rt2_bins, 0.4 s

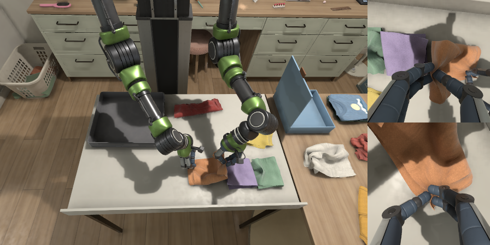R 475 112 18, 25 30 -92, 91 -39 12, 0, tips 0 -5 142, 12 7 145, -12 12 144. L 508 245 104, 17 0 -99, -1 -100 0, 0, tips 0 16 143, 12 1 146, -12 2 146. Base. Camera 828 35 868, -55 5 -83, 4 100 3

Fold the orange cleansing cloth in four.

0 127 129 127 127 124 120 249 128 124 130 128 130 130 128 129 128 128 128 128 128 128 128 254 128 128 128 128 128 128 128 128 128 128 128 128
